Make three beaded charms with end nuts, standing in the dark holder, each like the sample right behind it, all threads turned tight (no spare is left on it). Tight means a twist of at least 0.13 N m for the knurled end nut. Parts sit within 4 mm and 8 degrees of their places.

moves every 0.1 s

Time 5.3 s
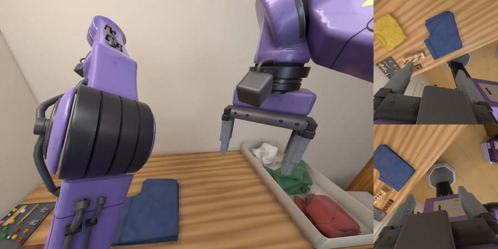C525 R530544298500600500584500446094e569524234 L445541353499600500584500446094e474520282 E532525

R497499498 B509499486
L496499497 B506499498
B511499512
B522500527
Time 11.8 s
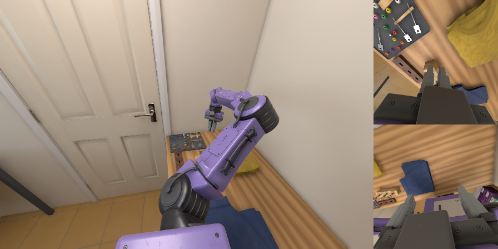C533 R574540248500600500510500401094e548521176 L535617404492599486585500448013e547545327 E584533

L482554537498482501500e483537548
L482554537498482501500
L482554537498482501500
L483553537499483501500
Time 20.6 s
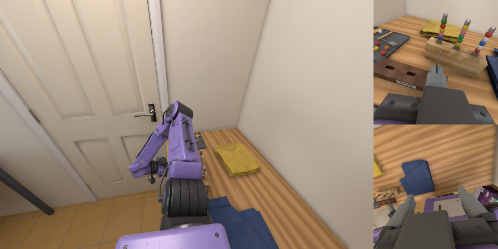C533 R574540248500600500510500401094e548522176 L491646366590531531533500405002e492563360 E584533

L500508501
L500508500
hold
hold
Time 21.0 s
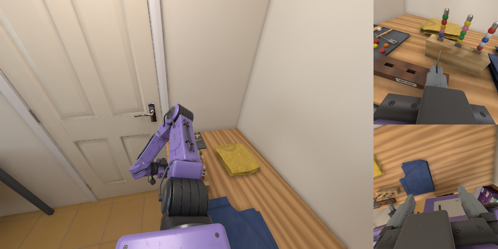C533 R574540248500600500510500401094e548522176 L491649366590531531533500405002e492566361 E584533

L500501500
hold
hold
L500501500500500500510
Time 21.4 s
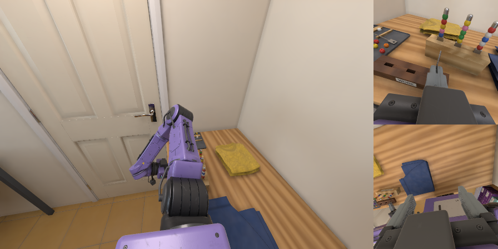C533 R574540248500600500510500401094e548522176 L491649366590531531533500405002e492566361 E584533

hold
hold
hold
L499499500
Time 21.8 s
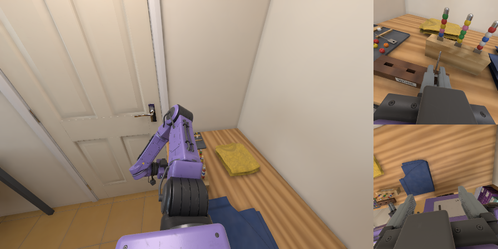C533 R574540248500600500510500401094e548522176 L491649366590530531533500405012e492567361 E584533

L495496498499499501500
L490491497499498503500
L488482498497494507500
L489472499496490510500
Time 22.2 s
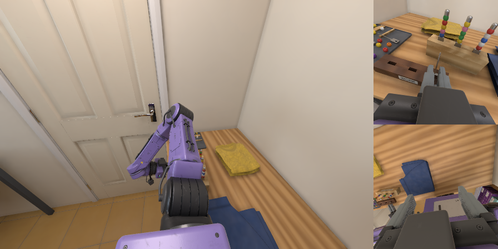C533 R574540248500600500510500401094e549522176 L488647365588534533535500406012e493564360 E584533

L492464503494487513500
L495462506493486514500e544459482
L497463512492485515500
L500466518491485514500
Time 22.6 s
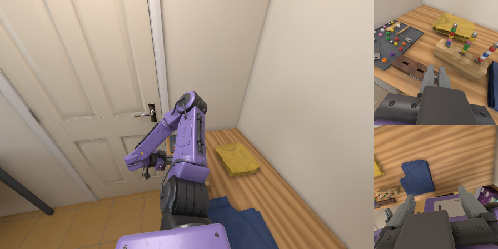C533 R574540248500600500510500401094e548522176 L486634367574551543550500414012e507550355 E584533

L502470524490485514500
L505474528490485513500
L508479531489485513500
L512484532489485513500
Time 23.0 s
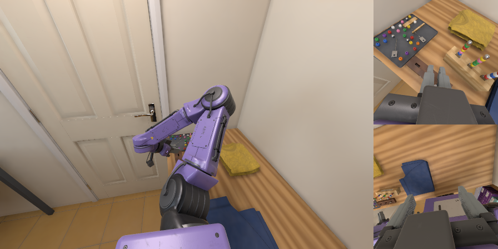C533 R574540248500600500510500401094e548522176 L487624376556568548566499425012e528543343 E584533

L514489532488485512500e556512468
L515494531488485512500
L514499530487485511500
L514503530487485511500
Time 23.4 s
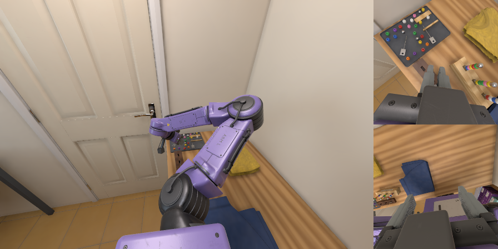C533 R574540248500600500510500401094e548522176 L492621388536582545578500438012e545548333 E584533

L513507529486484510500
L512510529486484509500
L512513529485484508500e512523501
L512516529485485508500
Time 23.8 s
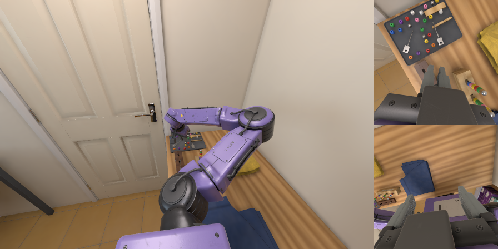C533 R574540248500600500510500401094e548522176 L496625398518592534589500454012e552555330 E584533

L512518528484485507500
L512520527484485506500
L512522526484484505500
L513524526484484505500e487517522
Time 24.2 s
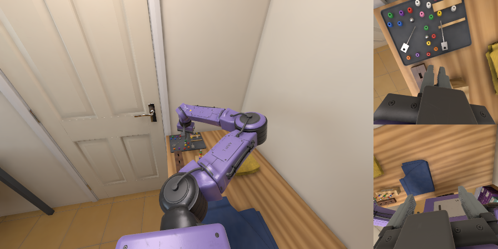C533 R574540248500600500510500401094e548522176 L501632408506598517596500471012e551562335 E584533

L513525526484484504500e482518526
L514526525483485503500e476518529
L513528525483485502500
L514529524483485501500
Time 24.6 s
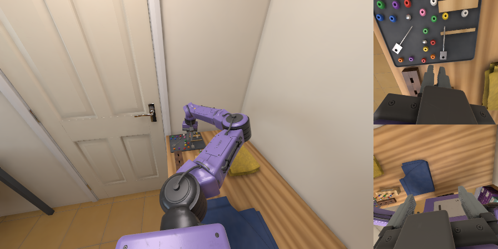C533 R574540248500600500510500401094e548522176 L505641416500600497599500490012e543568345 E584533

L513527522485486501500
L511523519488488500500
L508516514491491500500
L506510509495494499500
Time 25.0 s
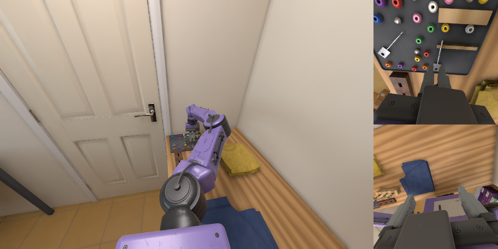C533 R574540248500600500510500401094e548522176 L509650423500598480600501505012e529574355 E584533

L504505505
hold
L500500500
L500500500500500500500
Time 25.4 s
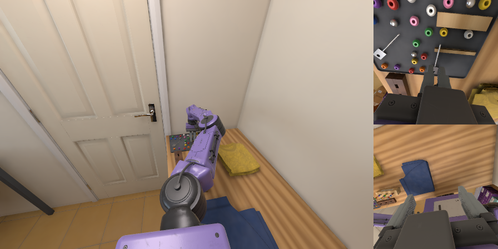C533 R574540248500600500510500401094e548522176 L510651425502598478600500507012e525576357 E584533

hold
hold
hold
L500505499
L500511499
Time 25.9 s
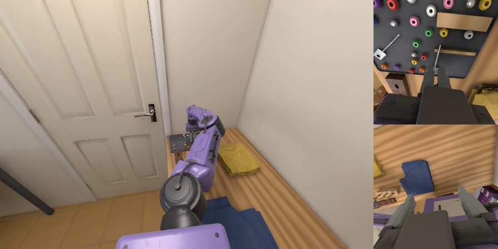C533 R574540248500600500510500401094e548522176 L510652425501598478600500507012e525576357 E584533

L500516499
L500517500
L499515500
L499510500
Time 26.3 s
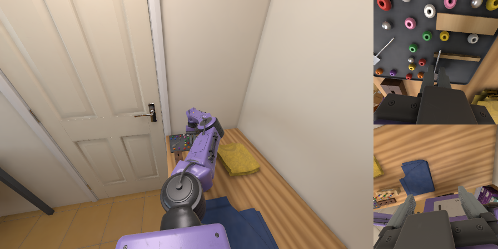C533 R574540248500600500510500401094e548522176 L510657425501597478600500507012e524579358 E584533

hold
hold
hold
L500500500500500500488
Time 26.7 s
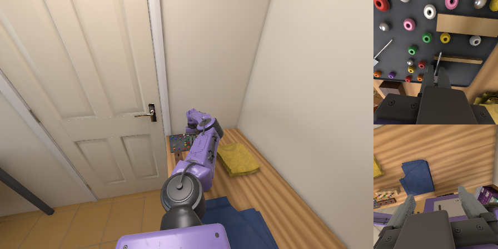C533 R574540248500600500510500401094e548522176 L510659425501598478600500507012e524580358 E584533

hold
hold
L500500499
hold
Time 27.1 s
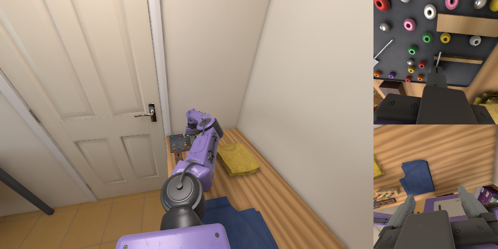C533 R574540248500600500510500401094e548522176 L510659425501598478600500507001e524580358 E584533

hold
hold
L500493500
L499486500500501500500e505496497
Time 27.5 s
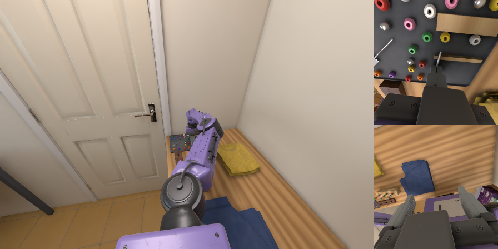C533 R574540248500600500510500401094e548522176 L510658424502598478600500507002e524580358 E584533

L494476498503505501500e515487492
L487471496507509502500e524483488
L482473494510513503500
L478479493512516503500
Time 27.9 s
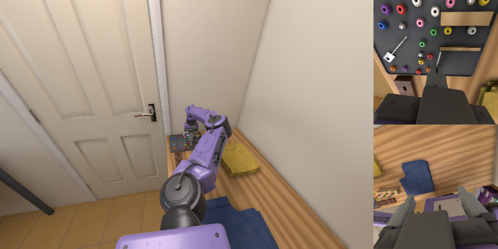C533 R574540248500600500510500401094e548521176 L506648423498599486600502496002e531574354 E584533

L475485492514518503500
L475488492515519503500
L475488492515518502500e525496481
L476488492515518502500e520499485
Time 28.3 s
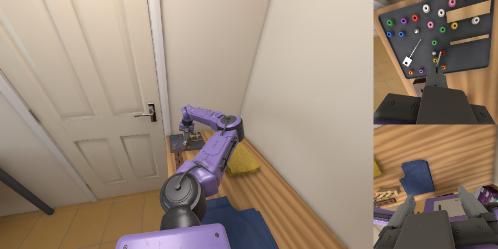C533 R574540248500600500510500401094e548522176 L497644421494600505597507475002e541571347 E584533

L477488491515518500500
L478489491515518499500
L479489491515518498500
L480490490514518498500
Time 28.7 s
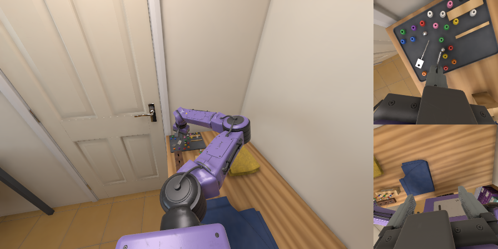C533 R574540248500600500510500401094e548522176 L489640418499597524589512456002e545569344 E584533

L481490489514518497500
L482490488514518496500e494489502
L482490488514518495500e488488506
L483490488514518494500e483487509
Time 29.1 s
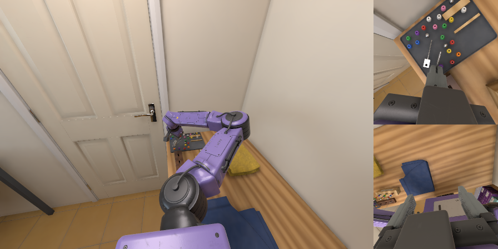C533 R574540248500600500510500401094e548522176 L483637414511591539578516440002e543565344 E584533

L485491486514518492500e477485512
L486492485514517491500
L488493483513517490500
L489494482512517490500
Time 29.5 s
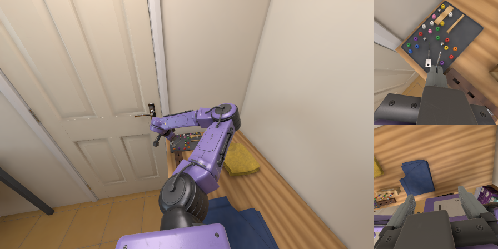C533 R574540248500600500510500401094e548522176 L478634408530582549566519428002e535560348 E584533

L491495480511518489500
L494497479511518488500
L498500476510517487500e455489513
L502503474509517486500e455490511
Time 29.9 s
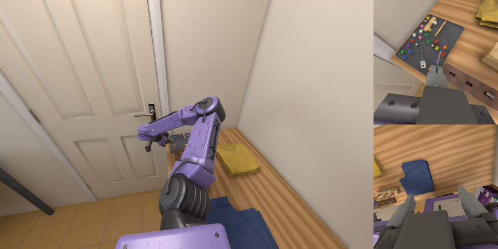C533 R574540248500600500510500401094e548522176 L477633401552569551553521418002e521555353 E584533

L506506471508517485500
L508507469507517485500
L510509467505517485500
L511509468504517484500
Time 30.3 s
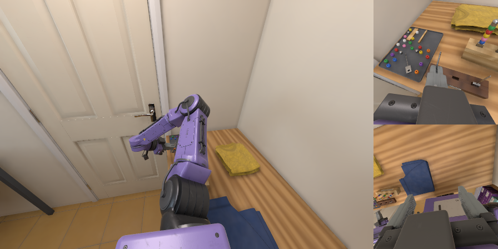C533 R574540248500600500510500401094e548522176 L480636390573554543539520410002e507555357 E584533

L514511470503517484500
L516512474502517484500
L518513479501516485500
L518512485500513487500
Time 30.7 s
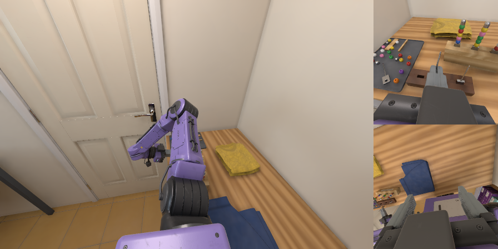C533 R574540248500600500510500401094e549522176 L485640381588537528523516404002e497560359 E584533

L515509490500510491500
L510506494500506494500
L505503496
hold
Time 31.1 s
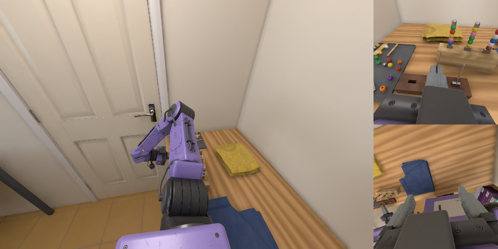C533 R574540248500600500510500401094e548522176 L488642379593531521518514403002e493563360 E584533

L500500499500501500500
L500500500
hold
hold
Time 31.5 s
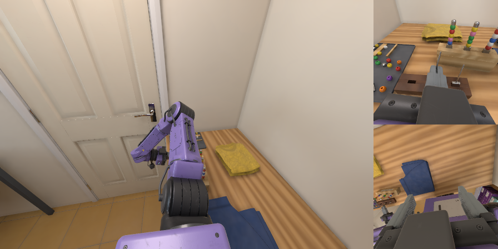C533 R574540248500600500510500401094e548522176 L488642379593531520517514402002e493563360 E584533

L500500500500497499500
L500500500500494499500
L500501500500490498500
L500502500500488498500
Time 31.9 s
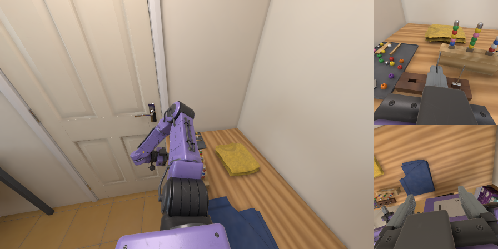C533 R574540248500600500510500401094e548522176 L489643379591530528525514404002e493563360 E584533

L499502499500489498500
L499502499500492499500
L500502500
L500503500500498500500
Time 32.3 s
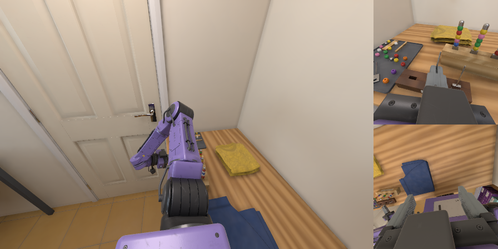C533 R574540248500600500510500401094e548522176 L488644379589528536533513407002e492563360 E584533

L500504500
L500505500
L500503499
L500502498498500500500
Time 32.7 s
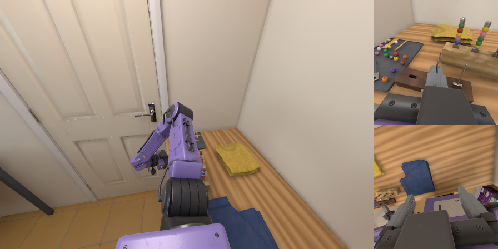C533 R574540248500600500510500401094e548522176 L488645379589528536534513407002e492564360 E584533

L500502500492500499500
L500503503487500498500
L499502504488500498500
hold
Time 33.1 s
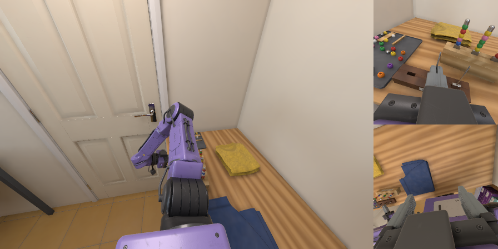C533 R574540248500600500510500401094e548522176 L488646380589531533534501406002e492564360 E584533

L500500500
hold
hold
L500503500
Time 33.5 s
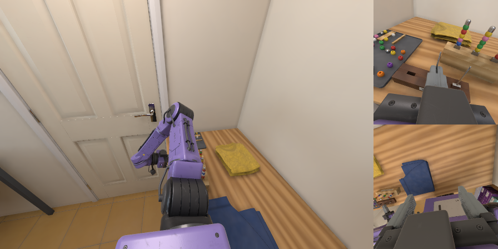C533 R574540248500600500510500401094e548522176 L488646380589531533534500406002e492564360 E584533

L500506501
L500508501
L500508500
hold
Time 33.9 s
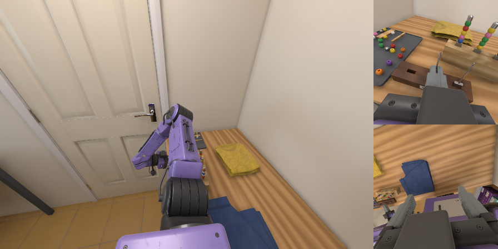C533 R574540248500600500510500401094e548522176 L488649380589531532534500406002e492566361 E584533

hold
hold
L500500500500500500510
hold
hold
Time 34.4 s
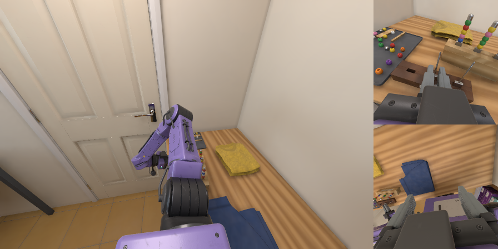C533 R574540248500600500510500401094e548522176 L488649380589531533534500406012e492566361 E584533

hold
L499500500
L494499498
L488497498499499502500
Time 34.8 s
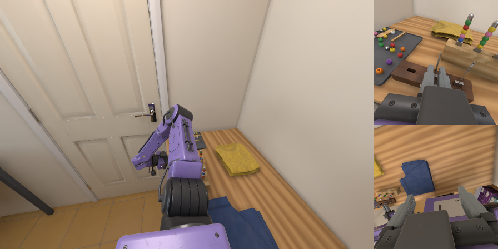C533 R574540248500600500510500401094e548522176 L488649380589531532534500406012e491567361 E584533

L484494504497497506500
L484492512495495512500
L487491518494494516500
L489492522492493519500
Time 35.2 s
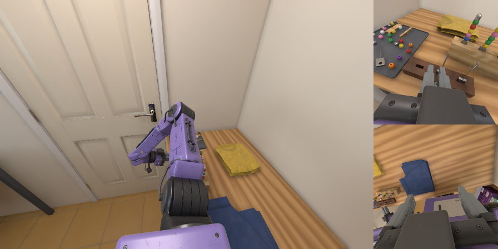C533 R574540248500600500510500401094e549522176 L483647383583543535539500408012e495563360 E584533

L490493524491493520500
L491495524490492520500e537487493
L492496524490492520500e538492493
L493497524490492519500
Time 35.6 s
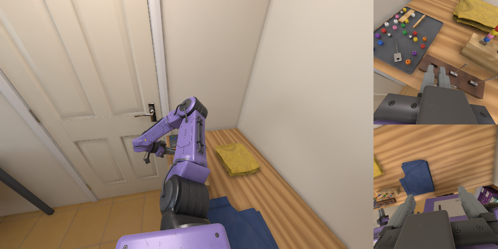C533 R574540248500600500510500401094e548522176 L479645391567565535547500412012e507557358 E584533

L494498524489492519500
L495500523489492519500
L496501523489492519500
L497501523488492518500
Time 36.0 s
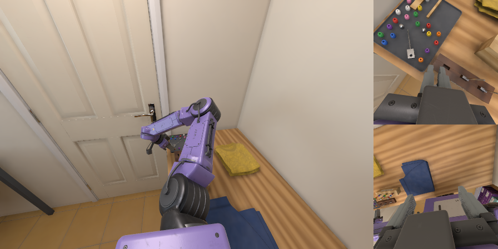C533 R574540248500600500510500401094e548522176 L477645400547583531555500417012e519557355 E584533

L499502523488492518500
L499503523487492517500
L500504522487492517500
L500504522486492517500
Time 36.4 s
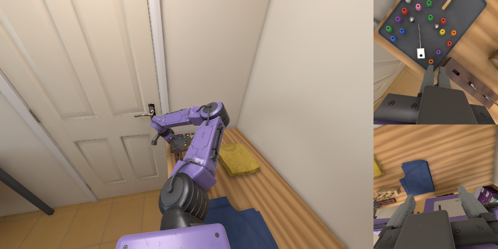C533 R574540248500600500510500401094e548522176 L477646408526594520563499422012e526561353 E584533

L502505522486492517500e513521500
L503506522485493517500
L503507521485493516500
L504507521485492515500
